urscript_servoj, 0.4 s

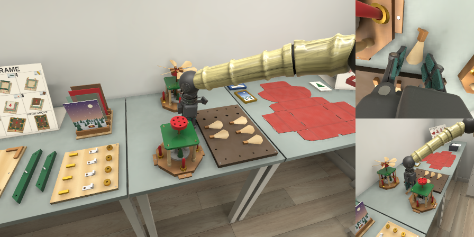R joints 114 16 58 99 -70 -64 -35, 714 65 19, 1 -1 -100, 96 29 1, 50. Torso joints 538. Camera 133 14 574, 74 13 -66, 17 -99 0
servoj([1.9824, 0.2830, 1.0189, 1.7327, -1.2189, -1.1156, -0.6049])
rq_move(141)
set_torso([0.538])

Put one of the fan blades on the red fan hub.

servoj([1.9931, 0.2988, 1.0428, 1.7232, -1.1720, -1.1320, -0.6336])
